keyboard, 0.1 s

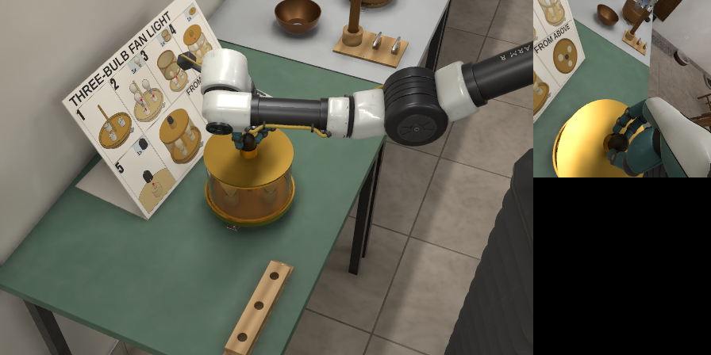R -44 935 934, -10 99 -13, 61 17 78, 22, tips 16 24 125, 25 61 125, 2 61 125, -10 43 56, -22 42 51. Base. Camera 1115, -1 75 66, 100 1 0

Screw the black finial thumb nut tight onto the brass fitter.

> a1 r1 q8 z11 index -1 0 0 middle 2 3 0 ring 0 -1 3 little 1 -1 2
